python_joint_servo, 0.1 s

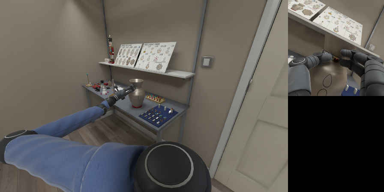R joints 81 -2 99 100 -21 19 -17, 487 -991 970, -40 -87 27, -79 48 37, 20, tips 0 -22 158, 15 20 160, -15 21 160. Torso joints 432. Base. Head -72 22. Camera 84 -93 1285, 28 -88 -38, -95 -31 0
arm.servo_j([1.419, -0.043, 1.729, 1.745, -0.370, 0.335, -0.297])
arm.gripper.move(0.020)
arm.move_thumb(0.000, -0.022, 0.158)
arm.move_index(0.015, 0.020, 0.160)
arm.move_middle(-0.015, 0.021, 0.160)
torso.move(0.432)
base.move(0.000, 0.000, 0.000)
head.move(-1.259, 0.390)

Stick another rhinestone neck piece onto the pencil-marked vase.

arm.servo_j([1.414, -0.042, 1.726, 1.735, -0.372, 0.356, -0.303])
arm.gripper.move(0.021)
arm.move_thumb(0.000, -0.023, 0.159)
head.move(-1.258, 0.390)
